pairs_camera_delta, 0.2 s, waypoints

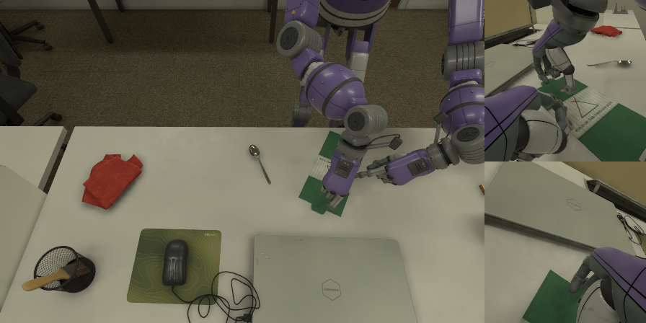R 251 80 761, 8 40 91, -47 82 -32, 26, tips 16 19 106, 16 77 108, 6 43 74, -10 40 66. L 371 18 790, -29 8 96, 81 -52 28, 0, tips 33 -78 94, 29 -110 121, 6 -40 64, -10 -38 59. Base. Camera 718, -1 -52 -86

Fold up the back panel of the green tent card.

R: position x=+1 y=+3 z=+4 rotation rx=-0.3 ry=+0.0 rz=-0.1 grip=-1 thumb thumb_x=+0 thumb_y=+0 thumb_z=+0 index index_x=+0 index_y=-2 index_z=+0 middle middle_x=+0 middle_y=+0 middle_z=+1 ring ring_x=+0 ring_y=+0 ring_z=+0 | L: position x=-1 y=+2 z=+3 rotation rx=-0.2 ry=+0.0 rz=-0.1 thumb thumb_x=+0 thumb_y=+0 thumb_z=+1 index index_x=+0 index_y=+0 index_z=+0 middle middle_x=+0 middle_y=+0 middle_z=+0 ring ring_x=+0 ring_y=+1 ring_z=+1 | base forward=+0 left=+0 turn_left=+0.0
